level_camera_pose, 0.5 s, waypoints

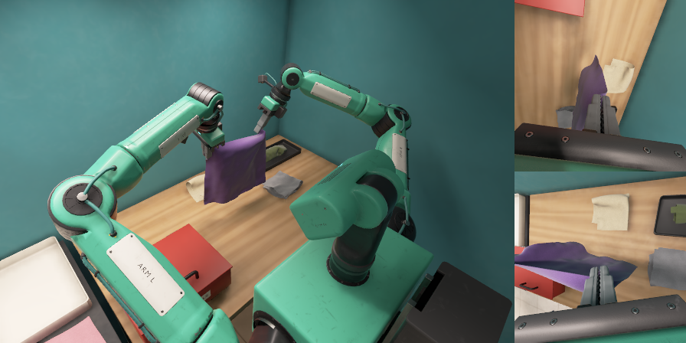R 23 517 918, -47 88 -10, 47 34 82, 3. L -135 518 763, -8 95 29, -67 -26 69, 2. Base. Camera 841, 2 61 79, 100 -3 0
R506629480453588490547534582003 L466629441492595529433474569002 B500500500

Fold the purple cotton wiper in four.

R498636488452587492546533583003 L458636449493596528433474570003
